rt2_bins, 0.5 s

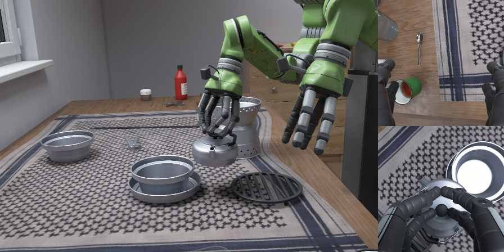R 568 -199 168, 43 0 -90, 2 -100 0, 0, tips 18 -6 146, 18 7 146, -18 16 146, -18 -16 147. L 637 81 212, 41 -10 -90, -75 -60 -28, 126, tips 18 74 147, 18 -74 147, -18 -74 147, -18 74 147. Camera 1251 417 438, -67 -69 -27, -71 71 -4

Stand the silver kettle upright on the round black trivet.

0 84 187 106 128 128 160 255 128 128 128 128 128 128 128 128 128 128 128 128 128 128 128 128 128 128 0 128 128 128 128 128 128 128 128 128 128 128 128
